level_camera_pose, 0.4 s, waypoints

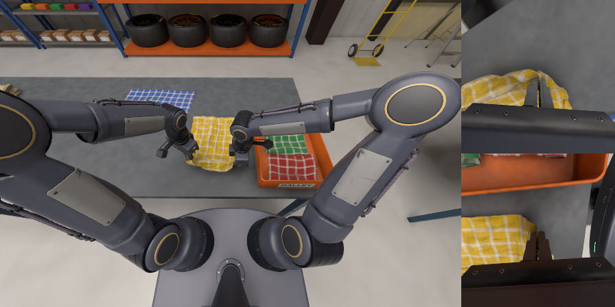R 40 557 301, 0 100 -1, -1 -1 -100, 2. L -176 550 329, -1 100 0, -84 -1 54, 3. Base. Head 0 58. Camera 1452, 0 85 53, 100 0 0
R510639325500600499499499400002 L456638332499600500416499554003 B500500500 E500500

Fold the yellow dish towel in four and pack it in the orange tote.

R510635328500600500498500400000 L455634334499600500404499529000
